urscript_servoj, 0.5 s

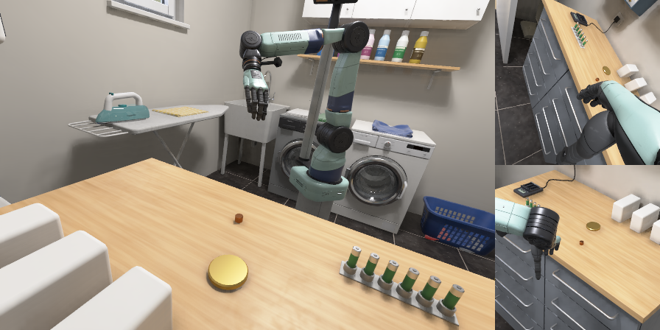R joints 96 6 0 95 37 84 -100, 91 -400 177, 0 0 -100, 100 -3 0, 94, tips 15 -8 124, 21 100 125, 4 102 125, -12 102 122, -28 102 104. Camera 840 -681 313, -87 31 -38, 29 95 11
servoj([1.6760, 0.1109, 0.0018, 1.6554, 0.6480, 1.4609, -1.7486])
rq_move(5)
set_thumb([0.015, -0.008, 0.124])
set_index([0.021, 0.100, 0.125])
set_middle([0.004, 0.102, 0.125])
set_ring([-0.012, 0.102, 0.122])
set_little([-0.028, 0.102, 0.104])

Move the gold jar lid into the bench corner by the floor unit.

servoj([1.4776, 0.1510, 0.0742, 1.6586, 0.6252, 1.0775, -1.3034])
rq_move(24)
set_thumb([0.015, -0.004, 0.124])
set_index([0.021, 0.098, 0.126])
set_middle([0.004, 0.099, 0.125])
set_ring([-0.013, 0.099, 0.122])
set_little([-0.028, 0.099, 0.106])
